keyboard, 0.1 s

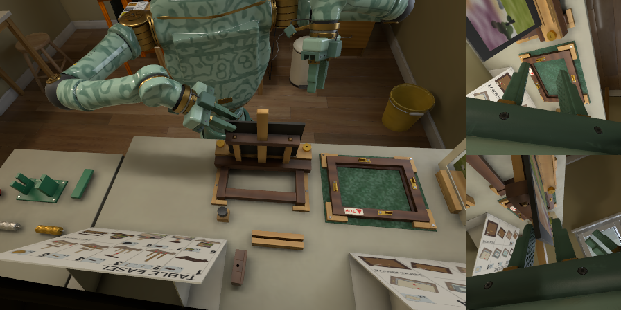R -44 491 455, 77 64 2, 11 -17 98, 24. L 187 464 544, -4 91 -41, 66 34 67, 37. Base. Camera 1584, -6 81 58, 100 8 0

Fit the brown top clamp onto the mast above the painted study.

R> a2 r2 L> f2 s2 q1
